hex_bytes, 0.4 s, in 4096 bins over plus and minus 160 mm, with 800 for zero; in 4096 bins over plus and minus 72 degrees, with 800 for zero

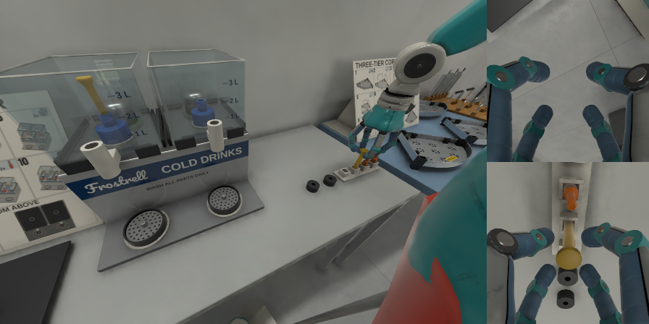R 347 271 377, 0 100 0, -34 0 -94, 36, tips 0 -25 123, 24 0 123, 0 24 123, -25 0 123. L -458 160 -195, -1 100 1, 79 0 62, 45, tips 0 30 123, 29 0 123, 0 -29 123, -29 0 123. Base. Head -38 40. Camera 1103, 0 64 77, 100 0 0

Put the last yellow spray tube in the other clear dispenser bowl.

7F97FE841800800800BBE8008208007E38008008007E680081A800800800800800800800800A26800800800800800800800800800800800800800800800800800
